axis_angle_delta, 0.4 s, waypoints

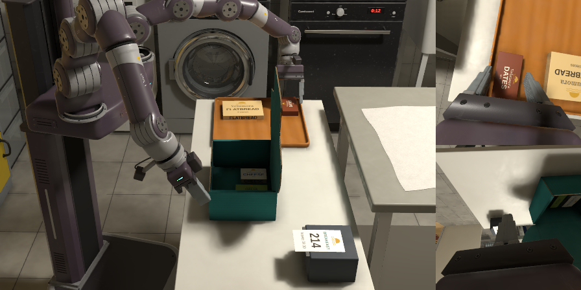R 465 -409 172, 46 19 -87, -39 92 0, 0. L 551 379 40, 13 -48 -87, -97 -25 0, 69. Base. Camera 777 -1438 986, -22 82 -53, 97 26 0

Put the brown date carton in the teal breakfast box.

right position: 0.0 0.0 0.0; rotation: 0.95 -0.30 -0.03 0.1
left position: -1.5 -0.4 -0.2; rotation: 0.12 -0.47 -0.88 0.5
base: 0.0 0.0 0.0
